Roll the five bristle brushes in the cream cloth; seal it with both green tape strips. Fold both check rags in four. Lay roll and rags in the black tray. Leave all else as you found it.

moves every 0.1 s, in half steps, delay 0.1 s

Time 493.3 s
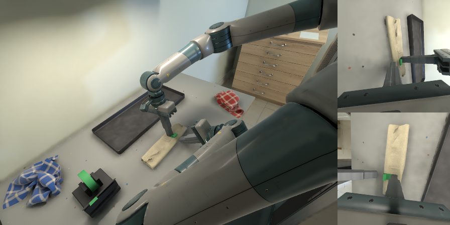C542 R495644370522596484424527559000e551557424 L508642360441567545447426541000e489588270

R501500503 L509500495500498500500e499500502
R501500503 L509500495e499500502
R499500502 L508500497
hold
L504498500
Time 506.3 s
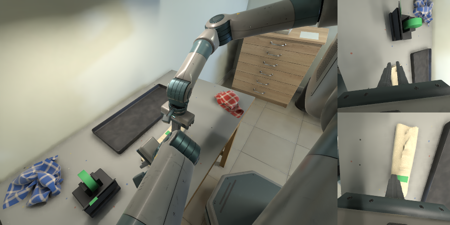C542 R501644365491599506421489561000e551551429 L475628320458585533433447552018e488539221

R502502501509500510500
R502500501
hold
R502500501502500501500
hold
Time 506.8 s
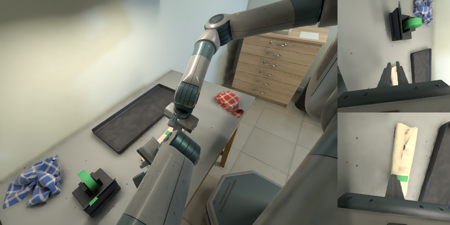C542 R501645365484598512422480560000e550551428 L475628320458585533433447552018e488539221

hold
R503498499
hold
hold
hold
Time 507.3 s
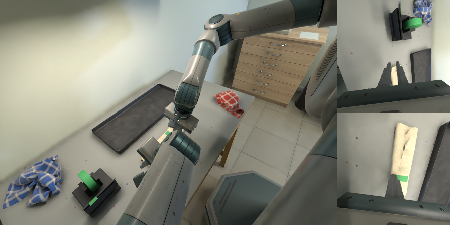C542 R501645365484598513423479560000e550551427 L475628320458585533433447552018e488539221

R502500501
hold
R502502501
hold
hold
hold
